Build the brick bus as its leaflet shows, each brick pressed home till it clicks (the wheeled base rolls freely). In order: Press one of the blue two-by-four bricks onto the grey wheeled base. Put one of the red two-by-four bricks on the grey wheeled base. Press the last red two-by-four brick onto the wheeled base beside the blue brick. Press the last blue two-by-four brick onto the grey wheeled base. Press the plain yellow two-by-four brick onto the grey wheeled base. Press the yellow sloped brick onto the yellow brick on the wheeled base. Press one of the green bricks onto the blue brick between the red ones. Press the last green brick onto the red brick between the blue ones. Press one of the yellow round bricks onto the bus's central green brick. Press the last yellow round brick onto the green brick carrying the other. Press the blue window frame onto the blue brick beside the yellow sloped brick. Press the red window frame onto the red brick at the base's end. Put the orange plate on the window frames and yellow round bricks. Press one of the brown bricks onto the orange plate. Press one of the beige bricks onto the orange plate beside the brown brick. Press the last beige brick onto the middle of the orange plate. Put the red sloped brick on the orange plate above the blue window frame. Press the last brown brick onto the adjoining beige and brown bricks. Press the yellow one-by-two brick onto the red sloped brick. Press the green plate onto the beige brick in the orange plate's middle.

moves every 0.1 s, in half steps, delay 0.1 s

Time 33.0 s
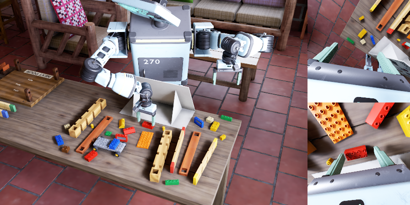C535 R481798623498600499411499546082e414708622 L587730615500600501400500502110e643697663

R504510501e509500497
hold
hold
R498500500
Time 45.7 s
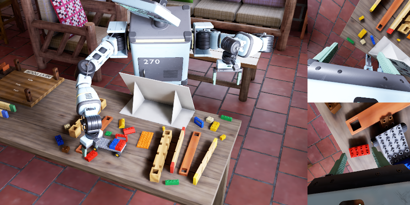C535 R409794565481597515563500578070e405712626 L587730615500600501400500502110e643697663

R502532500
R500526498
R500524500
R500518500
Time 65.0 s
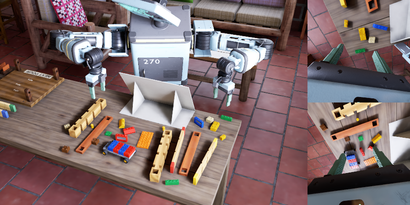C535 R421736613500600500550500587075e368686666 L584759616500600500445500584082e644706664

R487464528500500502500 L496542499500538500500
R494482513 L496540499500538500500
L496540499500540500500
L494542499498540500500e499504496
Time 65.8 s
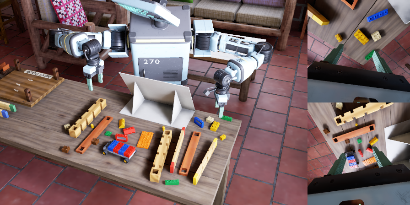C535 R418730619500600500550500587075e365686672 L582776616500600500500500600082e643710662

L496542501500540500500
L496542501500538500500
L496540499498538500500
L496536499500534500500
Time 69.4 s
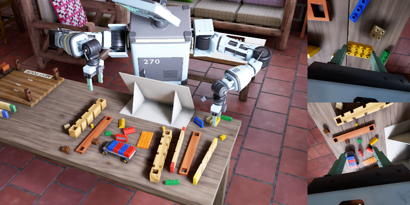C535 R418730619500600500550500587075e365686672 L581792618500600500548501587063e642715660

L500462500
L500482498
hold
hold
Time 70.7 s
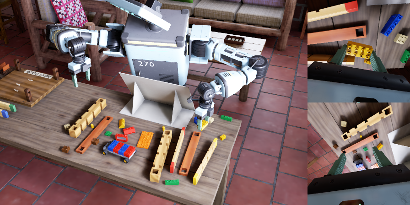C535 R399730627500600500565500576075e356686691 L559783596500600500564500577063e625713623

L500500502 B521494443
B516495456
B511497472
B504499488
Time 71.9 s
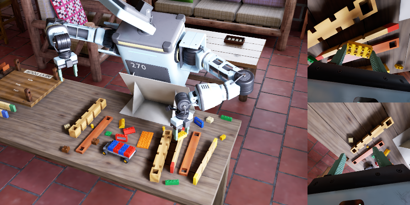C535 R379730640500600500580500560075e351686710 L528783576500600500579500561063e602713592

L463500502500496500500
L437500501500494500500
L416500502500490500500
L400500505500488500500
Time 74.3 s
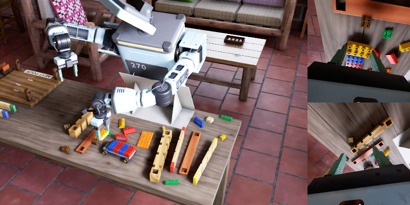C535 R379730640500600500580500560075e351686710 L427784581500600500549500587063e504722585

hold
L513504494
L525510486
L530520481500498500500
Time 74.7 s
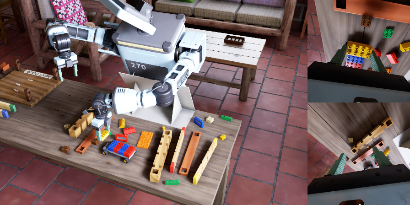C535 R379730640500600500580500560075e351686710 L429784580500600500549500587063e505722584

L527528484
L516534491500498500500e511510496
L505534497
L500522500
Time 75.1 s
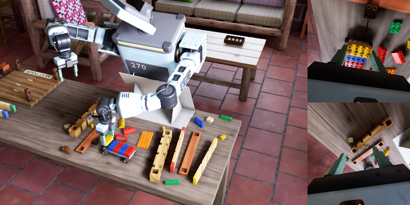C535 R379730640500600500580500560075e351686710 L433790577500600500548500588063e509724582

L500512500
hold
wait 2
L502502498
L507502497
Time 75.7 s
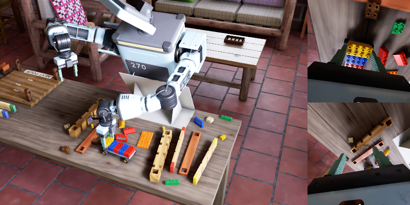C535 R379730640500600500580500560075e351686710 L433793577500600500548500588063e509726583

L507504497
L504506499
L502508498
L500508500
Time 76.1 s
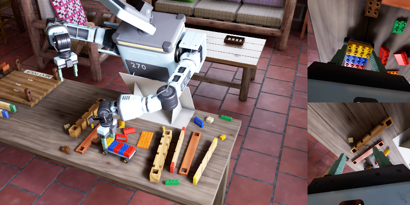C535 R379730640500600500580500560075e351686710 L434794577500600500548500588063e510726582

L500512500500498498500
L502518500
L506528501
L506536501
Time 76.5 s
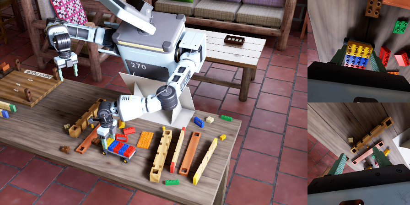C535 R379730641500600500580500560075e351686710 L434794577500600500547500588063e510727583

L508540501
L508540503
hold
hold
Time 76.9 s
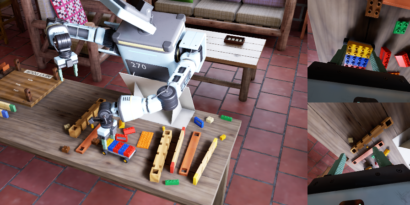C535 R379730641500600500580500560075e351686710 L434795577499600500547500588063e510727583

hold
hold
L510540502501500496500
L510540502500500498500
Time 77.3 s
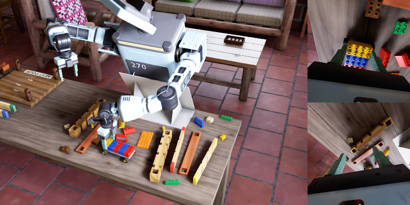C535 R379730641500600500580500560075e351686710 L434795577499600501547500588063e510727583

hold
L510540502501500496500
hold
hold
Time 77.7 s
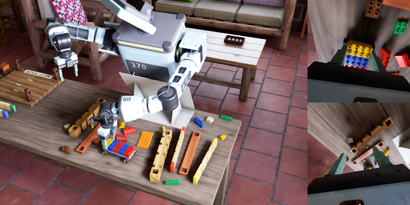C535 R379730641500600500580500560075e351686710 L434795577498600501547500588063e511728582

hold
L510540502501500496511
hold
hold
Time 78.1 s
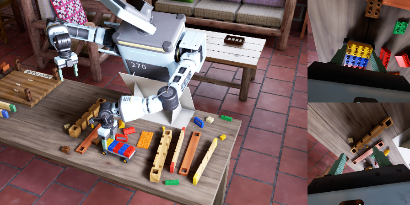C535 R379730641500600500580500560075e351686710 L434795577498600501547500588064e511728582

R500500498 L500502498500500500500
hold
hold
R498502500
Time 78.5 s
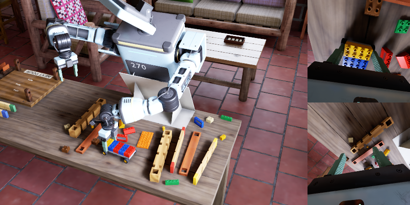C535 R379730640500600500580500560075e351686710 L435798577498600501547499588073e511729582

hold
L500502498
L498492498
L497482495500500500509
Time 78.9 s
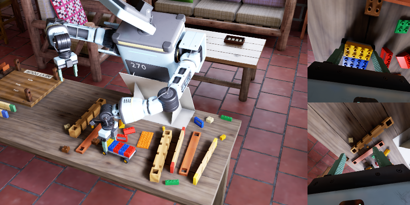C535 R379730640500600500580500560075e351686710 L435798577499600501547500588074e511729583

L496478497
L498482500
L500478502
L501468504500498500500
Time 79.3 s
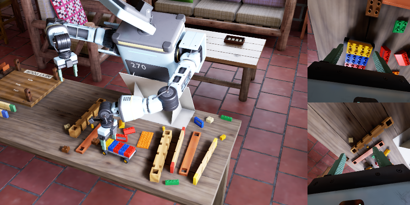C535 R379730640500600500580500560075e351686710 L434794576499600501547500588082e511727582

L505462517500496500500
L508462534500492500500
L514468559500486498500
L521476581500480498500e514492492
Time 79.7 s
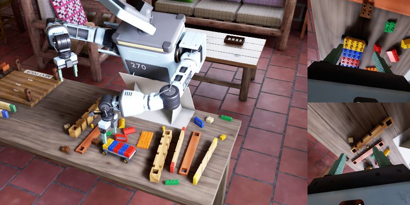C535 R379730640500600500580500560075e351686710 L436786581498600501543500590082e513724580

L526484596500476498500e511498494
L527490604500474498500e506506499
L528496608502474498500e499514504
L529502606502474498500e492516509
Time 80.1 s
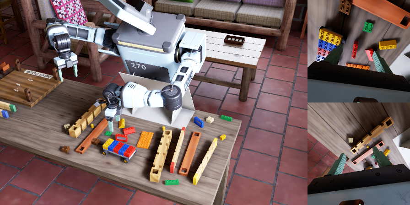C535 R379730640500600500580500560075e351686710 L441782602499600500527500596082e515724579

L528516600500474498500
L523528591500474498500
L518542574502476498500
L513550555500480498500
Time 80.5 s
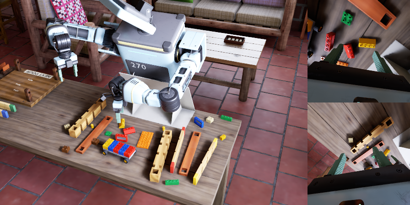C535 R379730640500600500580500560075e351686710 L447786623500600500508500600082e513729582

L508544534500484500500
L505534519500490500500
L503522507
L500514502
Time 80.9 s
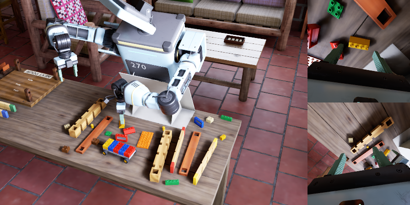C535 R379730640500600500580500560075e351686710 L448795629500600500498500600082e511736585

hold
hold
hold
L498510498502496500500
L496520497502494500500
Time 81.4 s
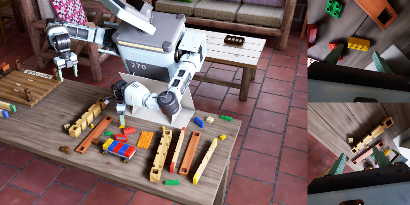C535 R379730640500600500580500560075e351686710 L448796629500600500498500600082e511737586

L496528497
L496530499
L498528500
L500522500
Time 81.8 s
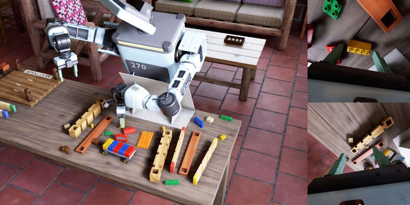C535 R379730640500600500580500560075e351686710 L448801629500600501495499600082e512739587

hold
hold
L500500500
L500500500500500502460
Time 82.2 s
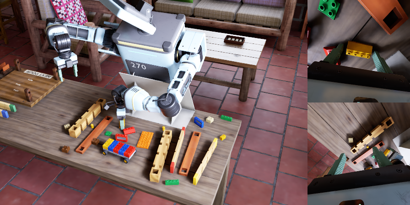C535 R379730640500600500580500560075e351686710 L448804629500600501495499600082e512741587

L500500500500500500460
L500500500500500500460
L500500500500500500460
L500500500500500500490
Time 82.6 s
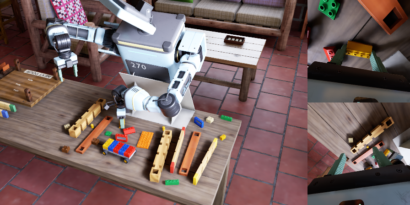C535 R379730640500600500580500560075e351686710 L448804629500600501495499600063e512741587

L500500500500500500490
L498496498500500500490
L497486495e495486493
L492474486500504500500
L486460473500512500500
L476448451500518500500
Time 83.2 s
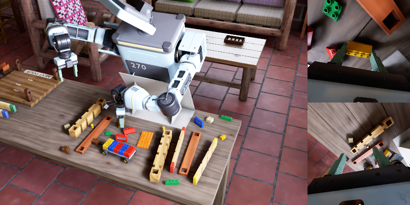C535 R379730640500600500580500560075e351687710 L447801628500600501496499600063e511738586

L467444433500524500500
L461446420500528500500
L456452411498530500500
L453460407498530500500
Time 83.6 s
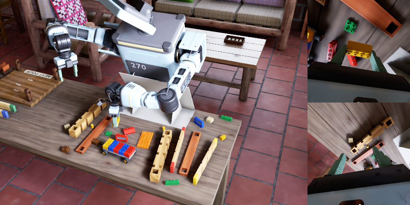C535 R379730640500600500580500560075e351686710 L440790614500600501513499599063e510730583

L451468404498530500500
L451474406500530502500e475466506
L456478413500528502500
L464482427498522502500
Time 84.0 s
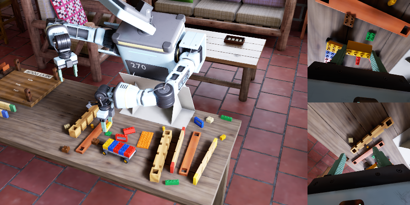C535 R379730640500600500580500560075e351686710 L431783597501600501532499595063e506722584

L475490447498516500500
L483494469498510500500
L492500488
L498504498500502502500
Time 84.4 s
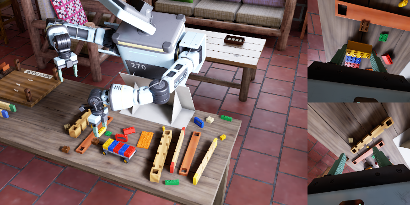C535 R379730640500600500580500560075e351686710 L424780583501600501546499589063e500719586

hold
L502502500500500500500
L500500500
hold
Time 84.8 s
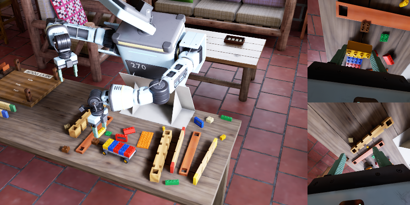C535 R379730640500600500580500560075e351686710 L424780582500600500547500588063e500720586

hold
L520504489
L540508478
L551512472
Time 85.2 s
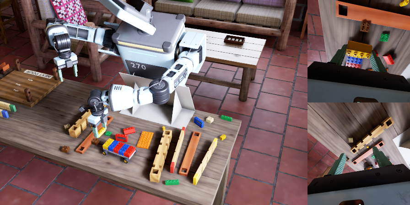C535 R379730640500600500580500560075e351686710 L425780582500600500547500588063e502720585

L547516474500500498500
L531530483
L514540492e511514498
L504532499e502508500
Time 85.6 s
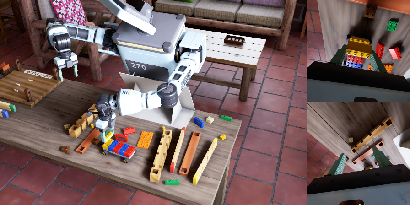C535 R379730640500600500580500560075e351686710 L434784576501600500547499588063e510722581

L500514498
L500504500
hold
hold
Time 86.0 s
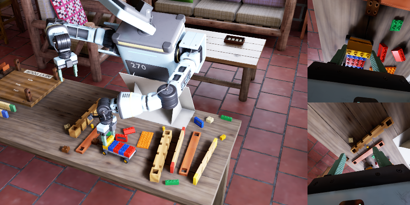C535 R379730640500600500580500560075e351687710 L435789576501600500547499588063e510724581

hold
L500504500
L500508500
L500510500
L498508502
